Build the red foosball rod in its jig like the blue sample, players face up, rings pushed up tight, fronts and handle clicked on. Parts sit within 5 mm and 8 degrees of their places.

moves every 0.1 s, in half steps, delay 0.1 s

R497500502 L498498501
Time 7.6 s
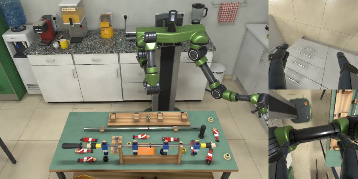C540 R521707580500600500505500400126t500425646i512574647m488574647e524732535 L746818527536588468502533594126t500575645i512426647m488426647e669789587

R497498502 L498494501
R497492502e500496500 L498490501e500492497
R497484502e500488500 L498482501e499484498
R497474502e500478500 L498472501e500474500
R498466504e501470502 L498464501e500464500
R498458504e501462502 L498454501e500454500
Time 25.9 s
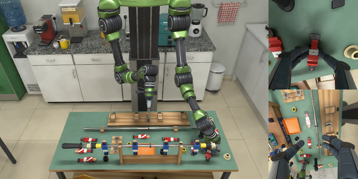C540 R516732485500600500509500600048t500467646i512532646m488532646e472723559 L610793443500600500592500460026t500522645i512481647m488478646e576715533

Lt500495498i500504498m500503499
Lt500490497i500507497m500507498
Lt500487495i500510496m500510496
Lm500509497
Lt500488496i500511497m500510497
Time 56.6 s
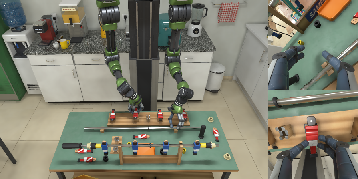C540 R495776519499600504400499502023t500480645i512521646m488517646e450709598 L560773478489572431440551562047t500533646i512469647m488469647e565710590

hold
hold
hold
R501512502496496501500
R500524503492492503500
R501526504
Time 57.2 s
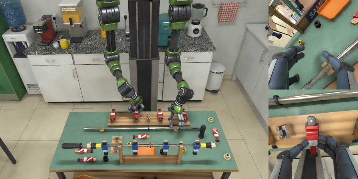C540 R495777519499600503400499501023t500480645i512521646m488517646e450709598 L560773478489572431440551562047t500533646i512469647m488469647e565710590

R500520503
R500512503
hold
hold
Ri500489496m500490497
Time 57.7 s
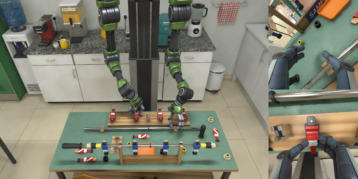C540 R495780519498600501400498498022t500480645i512521646m488517646e450709598 L560773478489572431440551562047t500533646i512469647m488469647e565710590

hold
hold
Rt500506499i500495499m500495499 Lt500498499i500501500m500501500
Rt500501500i500500501m500500499 Lt500493498i500505499m500504499
Rt500499500i500502500m500501500 Lt500498500i500502500m500501500
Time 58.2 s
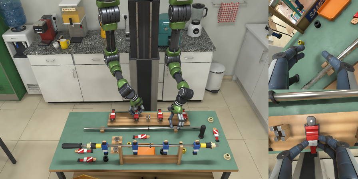C540 R495781519498600501400498498023t500479645i512521646m488517647e450709598 L560773478489572431440551562045t500531645i512469647m488469647e565710590

Rt500498500i500503500m500503500 Lt500494499i500505499m500505499
Rt500496500i500503500m500503500 Lt500499500i500501500m500501500
Rt500492500i500507500m500510500 Lt500494499i500505499m500505499
Rt500491500i500507500m500511500 Lt500503501i500499501m500500501
Ri500506500m500509500 Lt500503501m500499501
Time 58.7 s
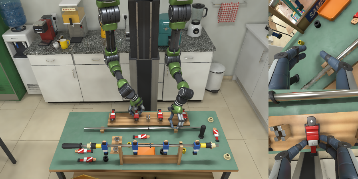C540 R495781519498600501400498498036t500473645i512527647m488525647e450709598 L560773478489572431440551562034t500525644i512474646m488474646e565710590

Rm500505500
hold
R500488500498498501500t500499500 L500500503495508497500
R500472500495496504500 L499502506484524490500
R499462498487482510500 L496504508472544481500
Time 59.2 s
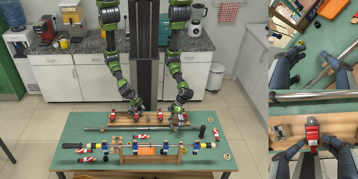C540 R495780519498600501400498498047t500468645i512531647m488531647e450709598 L560773478488571430443552563039t500529645i512472647m488472647e565710590

R497464500473460521500 L496504511462562474500
R493472498462438530500 L494504512457572468500
R491478495456426535500 L496504514456578466500
R489482489457418536500 L496504514456582463500
R487484487462414535500 L496502511458582462500
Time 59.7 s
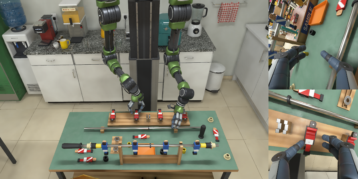C540 R494773517485596475409477466047t500467645i512531647m488531647e445708600 L559774480466555424485577562040t500529645i512472647m488472647e564710594

R485486484465412533500 L494500512459584461500
R484488482469410532500 L493498511461584460500
R481490479474410531500 L493500511463584460500
R480494480475408530500 L493500511465584459500
R477496477478406527500 L491500512467584458500
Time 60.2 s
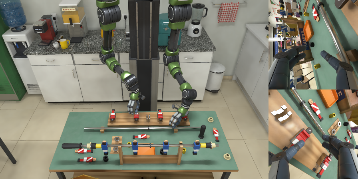C540 R490771513491583445453447429047t500467645i512531647m488531647e441707603 L557774482437548439538587530040t500529645i512472647m488472647e563710592

R477496477481406528500 L490498510467584455500
R477498477484406525500 L489498511469584454500
R477500475486406524500 L487496510469584454500
R477502475489404524500 L489498511473584453500
R479504473489404524500 L489500511473582453500
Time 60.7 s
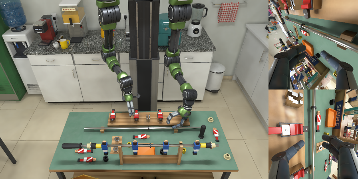C540 R486770507518575437515434426047t500467645i512531647m488531647e443706607 L554774485426561469567570478040t500529645i512472647m488472647e564710588

R479504473490404523500 L487500510473582450500
R479506473492404522500 L486500511475582449500
R479506473492404522500 L485502510475582446500
R480508475490404520500 L486504511475580446500
R480510475492402522500 L485506510477580445500
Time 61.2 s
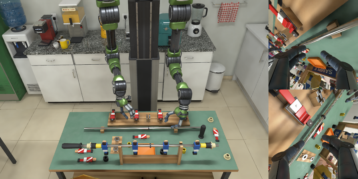C540 R483771501546576454566437460047t500467645i512531647m488531647e451707605 L552775487444583497559537428040t500529645i512472647m488472647e566711587

R483510475492402522500 L486508511478578443500
R485510474490402523500 L486510511478578443500
R486510476489404524500 L487512510480578442500
R487510477486404524500 L489516509481568446500
R488510479485404527500 L491522507484554457500
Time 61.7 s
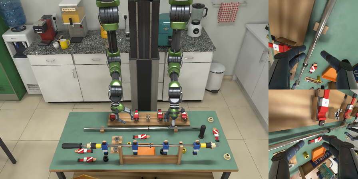C540 R480774496555582485583448519047t500467645i512531647m488531647e455710594 L550777489483598504518507402040t500529645i512472647m488472647e569710589

R491510482484404528500 L494522505491536472500
R492510483482406529500 L498514504494518487500
R494512487479406532500 L500506503
R497512487477408536500
R497514490474410538500
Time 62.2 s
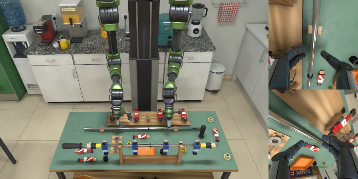C540 R478776493539592508558469575047t500467645i512531647m488531647e456711587 L549781490500600500498500400040t500529645i512472647m488472647e571710590

R499516493472414542500
R500516497472420542500
R502516499474430541500
R503512500481448530500
R501508502488470517500
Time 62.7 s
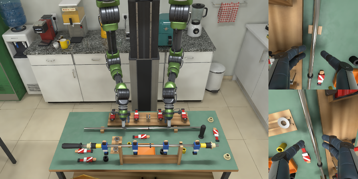C540 R477780491506600503510496599047t500467645i512531647m488531647e454711589 L549781490500600500498500400040t500529645i512472647m488472647e571710590

hold
R500500503
R500498503498500501500
hold
R501498502
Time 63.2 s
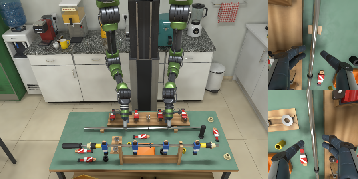C540 R477781491500600500502500600047t500467645i512531647m488531647e453710590 L549781490500600500499500400040t500529645i512472647m488472647e571710590

hold
R501502502 L500502503
R500516503 L500514503
R500530503 L500530503
R498538504 L500538503
R500538503 L500540503499502498500
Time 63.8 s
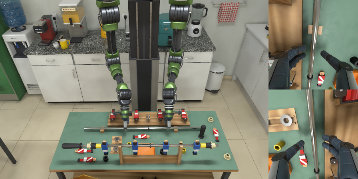C540 R477783491500600500502500600047t500467645i512531647m488531647e453710590 L549783490500600500499500400040t500529645i512472647m488472647e571710589

R500526503 L500528503
R500514503
hold
hold
hold
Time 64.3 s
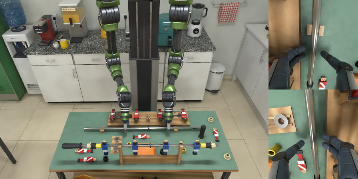C540 R477788491500600500502500600047t500467645i512531647m488531647e454711589 L549788490501600500498500400040t500529645i512472647m488472647e571710588

hold
Rt500505500i500495500m500495500 Lt500495500i500506500m500505500
hold
Rt500505500i500495500m500495500 Lt500495500i500506500m500505500
Rt500505500i500495500m500495500 Lt500495500i500506500m500505500
Rt500505500i500495500m500495500 Lt500495500i500506500m500505500
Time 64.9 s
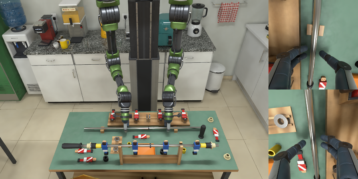C540 R477788491500600500502500600038t500472645i512527647m488527647e454711589 L549788490501600500498500400030t500524645i512478647m488477647e571710588

Rt500505500i500495500m500495500 Lt500495500i500506500m500505500
Rt500505500i500495500m500495500 Lt500495500i500506500m500505500
Rt500505500i500495500m500495500 Lt500495500i500506500m500505500
Rt500505500i500495500m500495500 Lt500495500i500506500m500505500
Rt500505500i500495500m500495500 Lt500495500i500501499m500505500
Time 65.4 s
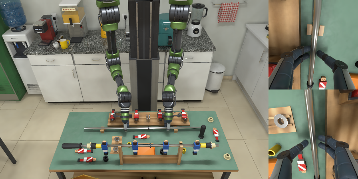C540 R477788491500600500502500600024t500479645i512520647m488520647e454711589 L549788490501600500498500400015t500517645i512485647m488484647e571710588

Rt500505500i500495500m500495500 Lt500501500m500506500
Rt500505500i500495500m500495500 Lt500493497i500508497m500505498
Rt500501500i500495500m500495500 Lt500480490i500519493m500515493
Rt500501499i500499499m500499499 Lt500469482i500526488m500523488
Rt500513494i500490496m500490496 Lt500468480i500527486m500525487
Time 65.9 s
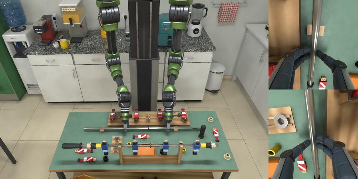C540 R477788491500600500502500600013t500484646i512514647m488514647e454711589 L549788490501600500498500400011t500515645i512487647m488487647e571710588

Rt500526487i500481491m500481491 Lt500469481i500527486
Rt500532481i500474487m500474487 Lt500470482m500525487
Rt500530482 Li500528486
Ri500473486
hold
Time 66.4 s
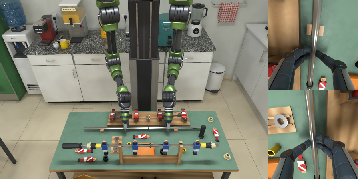C540 R477788491500600500502500600009t500488644i512514647m488514646e454711589 L549788490501600500498500400009t500513644i512487647m488487647e571710588

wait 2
R500490503 L500490503
R500476503 L500476503
R500454510 L499454511
R500434523 L500434523
R501426543 L501428543
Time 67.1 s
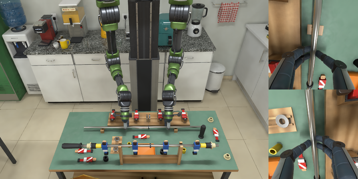C540 R477785492500600500502500600009t500488644i512514646m488513646e453710590 L549785490501600500498500400009t500513644i512487647m488487647e571710590

R501432563 L499434564
R501450578 L500452581
R501472588 L501474591
R502494583 L502494583
R501510566 L502510564
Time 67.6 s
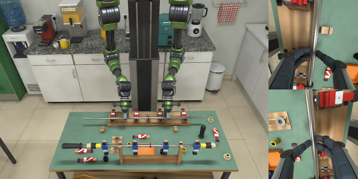C540 R477774504500600500502500600009t500488644i512514646m488514646e448708602 L549774503501600499498499400009t500513644i512487647m488487647e576707602

R501514540t500528484m500473486 L501514540t500471483m500526486
R500510520
hold
hold
hold
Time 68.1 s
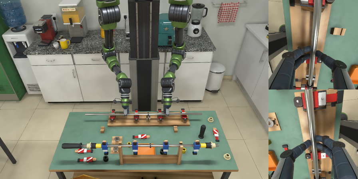C540 R477775513500600500502500600009t500488644i512513646m488513646e444705609 L549775511501600500498500400009t500513644i512487647m488487646e580705608

L500498503
L500500503
R503506500 L501506502
R503512498 L503514500
R503518498 L503518498
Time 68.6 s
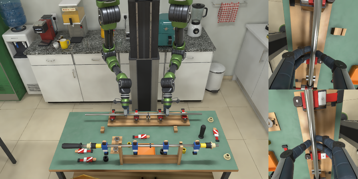C540 R477776513500600500502500600009t500488644i512513646m488513646e444705608 L550776511501600500498500400009t500513644i512487647m488487646e580705608

R502520499 L502520499
R501520502 L501520502
R501518502 L501516502
L500512503
hold
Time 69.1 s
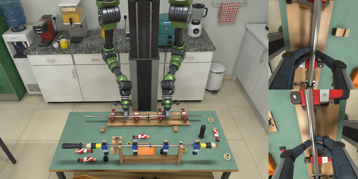C540 R477780512500600500502500600009t500488644i512513646m488513646e444706607 L550780511501600500498500400009t500513644i512487647m488487646e579705608

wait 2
R501500502t500521489i500479490m500479490 Lt500478489i500522490m500520490
Rt500508497i500492497m500493497 Lt500492497i500508497m500507497
Rt500499500i500501500m500501500 Lt500501500i500499500m500499500
Rt500498500i500502500m500502500 Lt500502500i500498500m500498500
Rt500497500i500503500m500503500 Lt500503500i500497500m500497500
Rt500497500i500504500m500504500 Lt500503500i500496500m500496500
R498500501t500487501i500512500m500512500 Lt500513501i500487500m500488500
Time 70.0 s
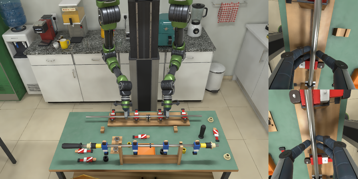C540 R478781512500600500502500600015t500484644i512516647m488516647e444706607 L550781511501600500498500400015t500516644i512485647m488485647e579705608

Rt500484501i500515500m500515500 Lt500516501i500484500m500485500
Rm500512500 Lt500512501
Lt500506500i500493499
L500500500
Lt500501500
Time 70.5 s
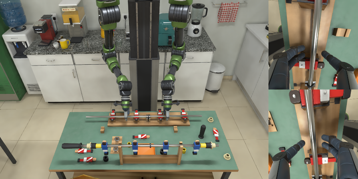C540 R477781512500600500502500600046t500468645i512531647m488531647e444706607 L550781511501600500498500400045t500532646i512469647m488470647e579705608

R500496500 L500496500
R500480500 L500482500
R503464498 L503464500500496500500
R519454475 L510448497500478500500
R535454447500498500500 L522444493501458502500
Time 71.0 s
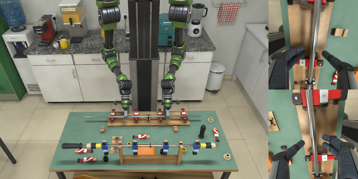C540 R478777512500600500502500600047t500468645i512532647m488532647e444706607 L550778511501600500499500400047t500532645i512468646m488469647e579705608

R554470420 L538450483501436502500
R566492400 L553462476503422500500
R573510392 L563474471503414500500
R573522389 L568482470503410500500
R571532393500498500500 L565486472503408500500
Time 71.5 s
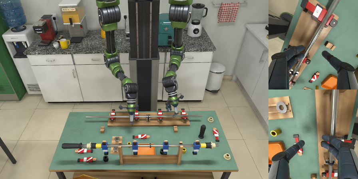C540 R489774494500600500501500600047t500468645i512532647m488532647e450710591 L559769507499600501546502411047t500532645i512468646m488469647e577706606

R567542401 L560488476503410500500
R551548426 L548490483502424499500
R534548453 L536490487502440499500
R517534476 L521492494502462499500
hold
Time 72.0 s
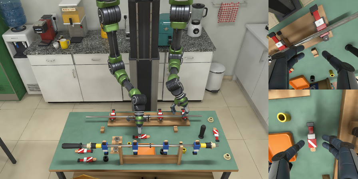C540 R501784477500600501500499600047t500468645i512532647m488532647e461711571 L570767503497600501586503449047t500532645i512468646m488469647e571709597

hold
hold
R498500501
hold
R498508501
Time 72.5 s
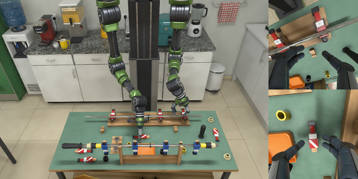C540 R501785477500600500500500600047t500468645i512532647m488532647e462711569 L571766503497600502588503453047t500532645i512468646m488469647e571709595

R498524501
R498536501
R498542501
R498534501
hold
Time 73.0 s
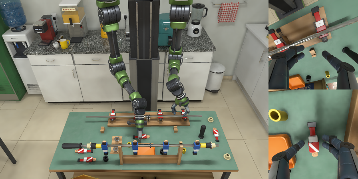C540 R501791476500600500500500600047t500468645i512532647m488532647e462711567 L571766502497600502588503453047t500532645i512468646m488469647e571709595

hold
R500502503
hold
hold
Rt500504500i500495500m500496500
Rt500505500m500495500
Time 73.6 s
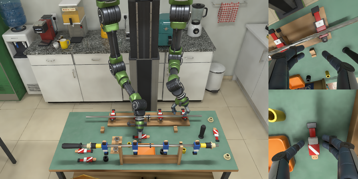C540 R501793477500600500500500600047t500468645i512532647m488532647e463711567 L571766502497600502588503453047t500532645i512468646m488469647e571709595

Rt500505500i500495500m500495500
Rt500505500i500494500m500495500
Rt500505500i500494500m500495500
Rt500505500i500494500m500495500
Rt500505500i500494500m500495500
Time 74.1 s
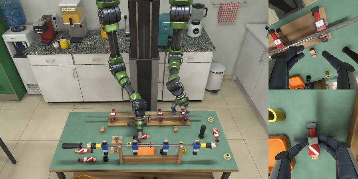C540 R501793477500600500500500600031t500476645i512523647m488524647e463711567 L571766502497600502588503453047t500532645i512468646m488469647e571709595

Rt500505500i500494500m500495500
Rt500499500i500494500m500499500 L503500500
Rt500501499i500499499m500498499 L522504495500498497500
Rt500508497i500495498m500494498 L549508487500494497500
Rt500515495i500492497m500490497 L582512478499488496500
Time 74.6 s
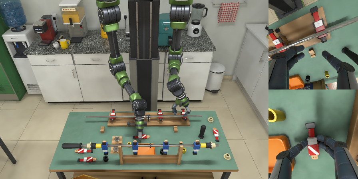C540 R501793477500600500500500600026t500477645i512518647m488521647e463711567 L572767502498600502589503454047t500532645i512468646m488469647e570709595

Rt500517494i500489496m500487496 L610516475498484494500
Rt500513496i500490497m500489497 L628518468497484492500
R498496501t500510497i500492497m500490497 L635522468498484494500
R498484501 L636526462498484494500
R494470505500504500500 L635528458499484496500
